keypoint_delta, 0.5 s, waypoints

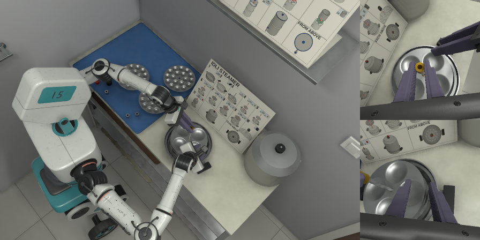R 183 1409 581, 35 77 53, 48 34 -81, 38. L 134 1336 661, 55 82 -16, -29 0 -96, 17. Base. Camera 2394, 5 88 46, 100 -6 0

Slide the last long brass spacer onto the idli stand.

R500500500500500500500500500 L500537500505500516495500484 B500500500
